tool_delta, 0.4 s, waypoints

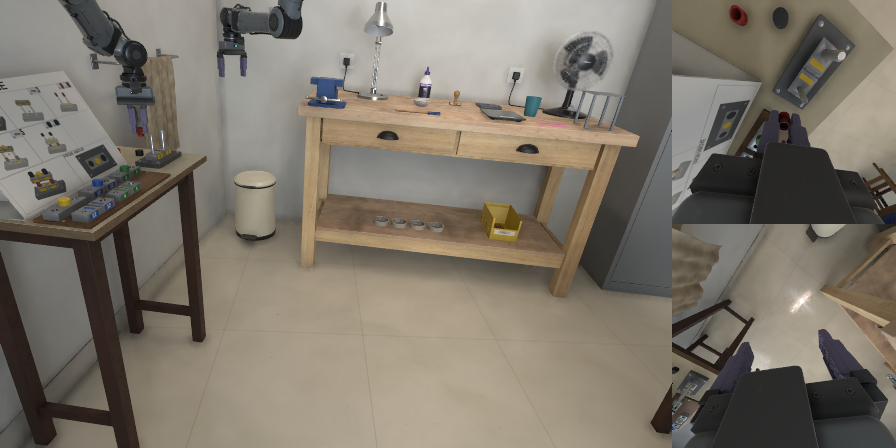R -415 202 1835, 0 100 0, 69 0 73, 94. L -562 313 1245, 0 100 0, 96 0 27, 17. Base. Camera 1210, 3 42 91, 100 -7 0

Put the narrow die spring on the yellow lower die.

R500500500 L527523492500500485483 B500500500
